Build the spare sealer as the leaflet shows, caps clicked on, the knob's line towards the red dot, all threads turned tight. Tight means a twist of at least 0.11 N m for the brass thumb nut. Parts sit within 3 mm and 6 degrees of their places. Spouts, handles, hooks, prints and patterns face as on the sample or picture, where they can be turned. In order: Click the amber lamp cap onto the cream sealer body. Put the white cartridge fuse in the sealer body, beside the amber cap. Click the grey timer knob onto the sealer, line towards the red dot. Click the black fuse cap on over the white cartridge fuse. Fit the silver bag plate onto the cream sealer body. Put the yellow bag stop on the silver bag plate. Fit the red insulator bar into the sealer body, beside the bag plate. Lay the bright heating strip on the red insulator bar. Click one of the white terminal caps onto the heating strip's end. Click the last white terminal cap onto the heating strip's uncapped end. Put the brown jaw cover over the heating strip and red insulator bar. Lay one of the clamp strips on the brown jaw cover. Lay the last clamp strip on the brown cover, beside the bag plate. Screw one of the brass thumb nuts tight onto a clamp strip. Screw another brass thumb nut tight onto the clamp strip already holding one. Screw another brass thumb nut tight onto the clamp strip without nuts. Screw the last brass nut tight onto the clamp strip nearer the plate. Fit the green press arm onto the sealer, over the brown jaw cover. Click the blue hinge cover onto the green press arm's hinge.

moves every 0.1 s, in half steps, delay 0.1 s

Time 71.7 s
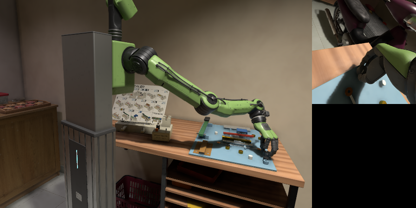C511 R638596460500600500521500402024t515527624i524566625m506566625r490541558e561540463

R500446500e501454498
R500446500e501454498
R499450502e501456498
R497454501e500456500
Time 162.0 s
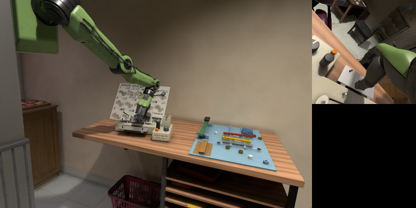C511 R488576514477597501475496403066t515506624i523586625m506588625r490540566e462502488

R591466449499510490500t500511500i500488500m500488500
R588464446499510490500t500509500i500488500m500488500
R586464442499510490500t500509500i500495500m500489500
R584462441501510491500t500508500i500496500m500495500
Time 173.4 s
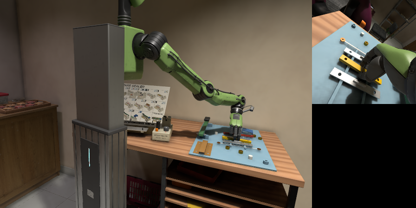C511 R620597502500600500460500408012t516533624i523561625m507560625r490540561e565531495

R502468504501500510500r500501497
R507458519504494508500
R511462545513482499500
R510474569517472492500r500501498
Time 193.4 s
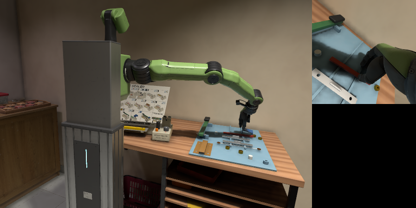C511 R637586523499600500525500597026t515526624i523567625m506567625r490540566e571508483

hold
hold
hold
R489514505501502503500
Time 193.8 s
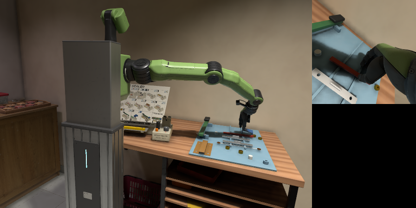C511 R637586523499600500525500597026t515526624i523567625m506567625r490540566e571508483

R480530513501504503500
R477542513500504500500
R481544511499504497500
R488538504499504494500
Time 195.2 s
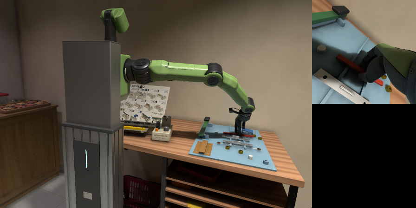C511 R632597525502600499528500596017t515531624i523563625m506562625r490540566e571510480

R500500500t500504500i500496500m500495500
Rt500499500i500496500m500499499
Ri500496500m500500499
Rt500505499i500499500m500497499
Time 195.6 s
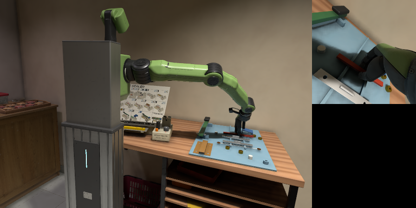C511 R632597525502600499528500596012t515532625i524559625m506559626r490540566e571510480

Rt501511497i499499499m500495498r500501498
Rt501515496i499497498m500493498r500500497
Rt501513496r500500497
Ri499495498r500500497
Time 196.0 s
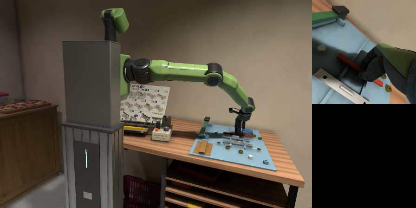C511 R632597525502600499528500596010t515534624i523559625m506558625r490541564e571510480

Rt501511497r500500497
Rm499493497r500500497
hold
Rr500501497
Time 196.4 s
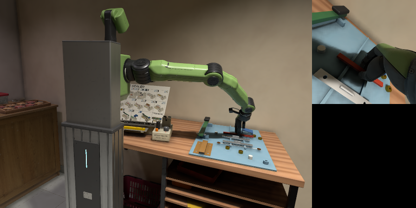C511 R632597525502600499528500596010t516534624i523559625m507558626r490540560e571510480

R500496500
R500484500e500486500
R500468500t500511496r500501498e500468500
R497452501e500456500
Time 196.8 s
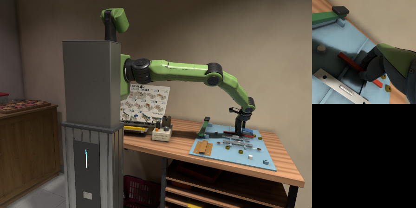C511 R633596525502600499528500596010t516534624i523559625m506557625r490541557e571509480

R497442501e501452503
R497444501e499452502
R497448501e500454500
R497450498e500454500
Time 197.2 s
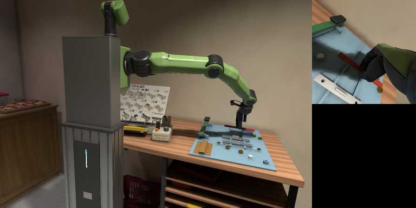C511 R633585525501600499528500596010t516534624i523559625m506557625r490542556e571499481

R497450498e500454500
R496454499e500454500
R496464499e499458497
R498480499e499474497
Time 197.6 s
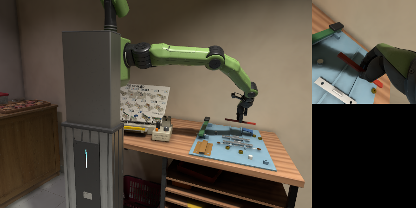C511 R633576525501600499528500596010t516534624i523559625m506557625r490542556e571489481

hold
hold
hold
hold
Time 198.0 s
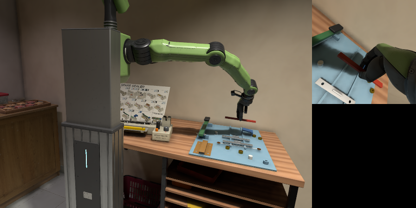C511 R632573525502600499528500596010t516534624i523559625m506557625r490542556e571486480

Rt499511497i500496499r500501500
B495500501
B483500503
B467500507
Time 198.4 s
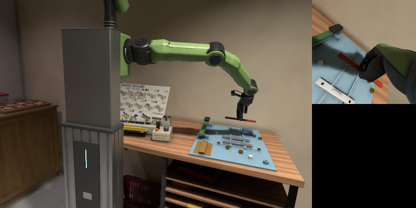C511 R632573525502600499528500596010t515533624i524559625m506557625r490543556e571486480

B453500509
B443499511
B439499512
B440499512
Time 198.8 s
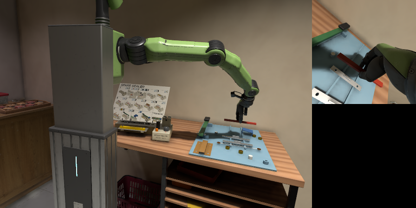C511 R625573510502600499525500597010t515533624i524559625m506557625r490543556e566486466

B446500509
B456500508
B469500507
B484500505
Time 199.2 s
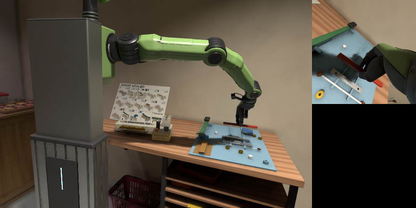C511 R618573494502600500523500597010t515533624i524559625m506557625r490543556e560486448

B492500509
R500502507 B489500523
R498500506 B479499543
B470498557
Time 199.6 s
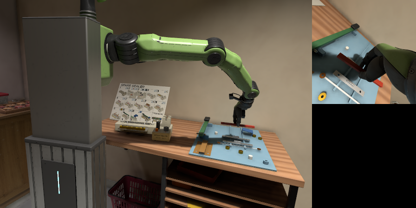C511 R615574500502600499518500598010t515533624i524559625m506557625r490543556e559486447

R495494497m500493496 B467498562
B469498557
B475499547
B484499529
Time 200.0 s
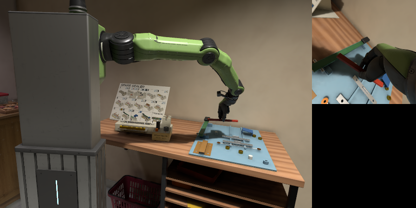C511 R601573517502600500501500600010t515533624i524559625m507557625r490543556e555486457

R503502499
R502500497
hold
hold
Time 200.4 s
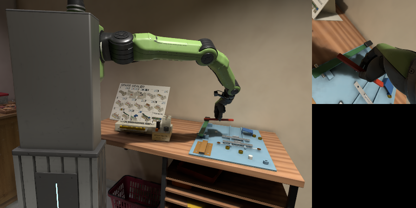C511 R599573520502600500498500600010t515533624i524559625m507557625r490543556e553486459

hold
hold
R483508518501500496500
R468518538501502491500
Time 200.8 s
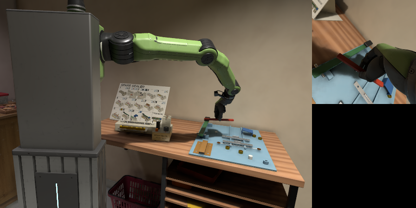C511 R599573520502600500498500600010t515533624i524559625m507557625r490543556e553486459

R448526554503502488500
R433528559505502484500
R420526555508502481500
R413520548510504478500
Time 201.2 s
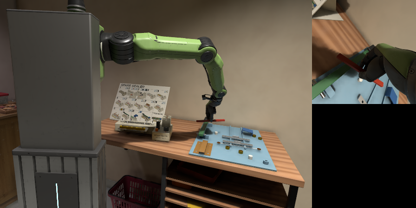C511 R587579532512599502500498600010t515533624i524559625m507557625r490543556e553484461

R408514535513504477500
R404504523515504477500
R409498507519504479500
R420498498523504484500
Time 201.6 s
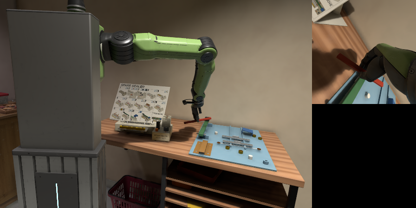C511 R569581539528595510501489599010t515533624i524559625m507557625r490543556e553484460

R441510499526502493500
R456522509524504499500
R452514526520508499500
R434492538514514493500
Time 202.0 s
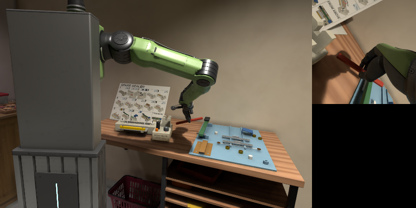C511 R557583540534591525504473596010t515533624i524558625m507557625r490543556e551507442

R419470535507518490500
R414456522500518493500
R414454508496514495500t501511497
R412458499493512500500
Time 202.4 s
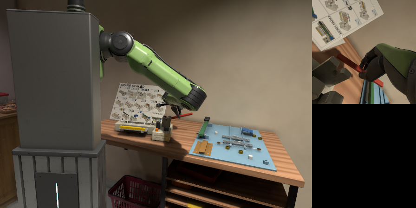C511 R541576546541588524514468594010t515533624i524558625m507557625r490543556e540532440

R410464491489510505500
R409470486487508508500
R408482483485504512500
R407490482486500515500
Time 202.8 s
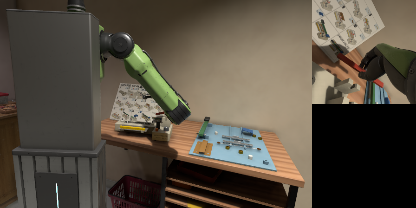C511 R522569544539591514521476595010t516533624i524559625m507557625r490543556e527548446

R407500485488498518500
R405508488488496521500
R406516491487494523500
R406518493489494524500
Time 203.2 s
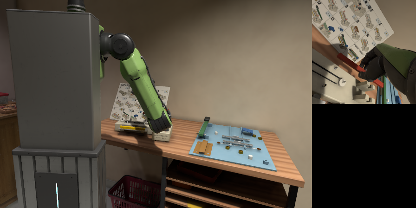C511 R503570541526596507521487597010t516533624i524559625m507557625r490543556e509561452

R408522497491494525500
R412522499491494525500
R425518498493494522500
R441512499496496517500
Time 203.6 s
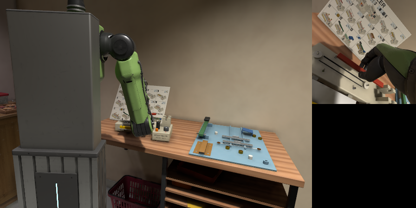C511 R484574540509600501518498598010t516533624i524559625m507557625r490543556e490568456

R467506500496498509500
R487502501498498503500
R497500501
hold
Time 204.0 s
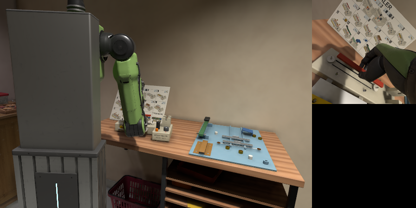C511 R478575540503600499516500599010t516533624i524559625m507557625r490543556e482569457

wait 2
R500496500
R500486500e501486498
R500470500e501470498
R500456500e500458500
